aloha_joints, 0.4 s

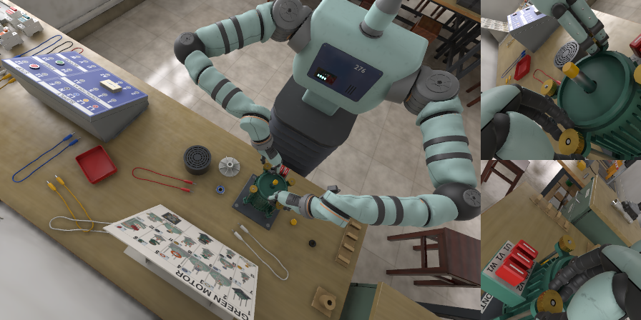R joints 66 54 -71 121 90 -58 17, 370 -47 974, 0 -2 -100, 20 98 -2, 23, tips 14 22 104, 20 57 105, 5 56 104. L joints 75 48 -76 95 116 -56 -18, 466 51 974, 0 2 -100, -7 100 2, 24, tips 12 -21 104, 21 -58 105, 4 -58 105. Torso joints 314. Base. Camera 748 -48 1659, -45 -11 -89, -51 85 15
[1.309, 0.840, -1.333, 1.654, 2.023, -0.973, -0.308, 0.30, 0.012, -0.021, 0.104, 0.021, -0.058, 0.105, 0.004, -0.058, 0.105, 1.151, 0.937, -1.236, 2.106, 1.570, -1.015, 0.296, 0.28, 0.014, 0.022, 0.104, 0.020, 0.057, 0.105, 0.005, 0.056, 0.104, 0.314, 0.000, 0.000, 0.000]

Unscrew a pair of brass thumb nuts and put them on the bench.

[1.341, 0.565, -1.245, 1.180, 2.597, -1.749, -1.057, 0.30, 0.012, -0.020, 0.104, 0.020, -0.059, 0.105, 0.005, -0.058, 0.105, 1.097, 0.809, -1.241, 2.303, 1.120, -1.649, 1.724, 0.27, 0.015, 0.022, 0.104, 0.019, 0.057, 0.105, 0.005, 0.056, 0.104, 0.315, 0.000, 0.000, 0.000]
